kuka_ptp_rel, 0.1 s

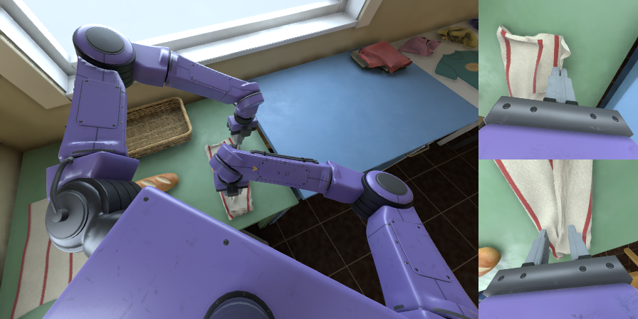R joints 70 -4 86 102 34 113 36, 272 133 838, 0 0 -100, 55 -83 0, 36. L joints 110 39 50 104 79 82 79, 463 204 841, -12 11 -99, 72 -68 -16, 2. Torso joints 728. Base. Head 26 62. Camera 108 28 1425, 42 20 -88, 43 -90 0

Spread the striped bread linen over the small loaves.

L: PTP_REL {A1 -0.90, A2 -1.17, A3 0.14, A4 -1.73, A5 0.66, A6 0.39, A7 -0.90}
L: GRIP(4.7)
